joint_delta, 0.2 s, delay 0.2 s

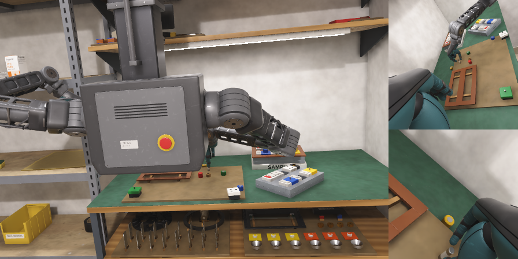R joints 49 38 -64 105 31 -71 51, 561 -109 48, 0 0 -100, 98 18 0, 11, tips 15 28 124, 15 66 126, 6 44 75, -10 40 66. L joints 63 117 -46 127 136 -70 -46, 321 383 329, 1 1 -100, -51 86 0, 96, tips 15 12 123, 21 -106 124, 4 -106 125, -13 -107 122. Torso joints 377. Base. Camera -924 -256 538, 97 13 -21, 12 -99 -8

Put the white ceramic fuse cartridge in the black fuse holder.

R500500500500500500500491t500505500i501493500m500499499r500500500 B500500500
